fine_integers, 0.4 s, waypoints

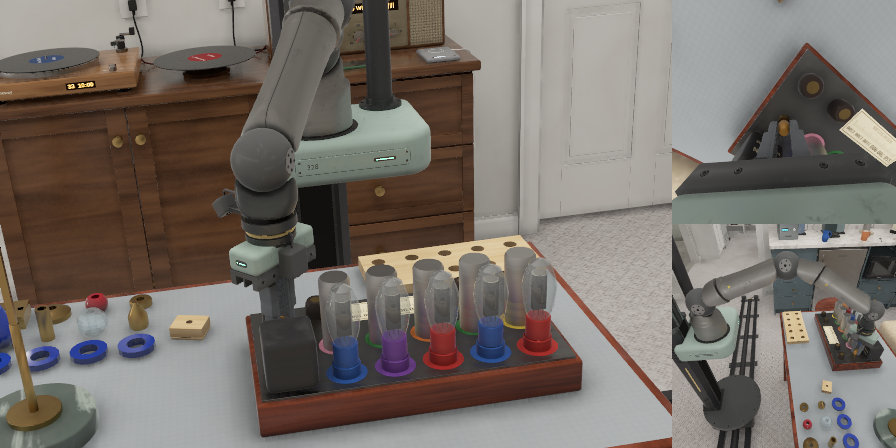R 707 -139 90, 0 1 -100, -68 74 1, 16. Base. Camera 1767 -186 675, -91 11 -39, 15 99 -7
70741,-13877,8975,11406,-29271,-87,1612,0,0,0

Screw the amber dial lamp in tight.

70741,-13877,9085,-110,-31407,-16,1368,3,22,0
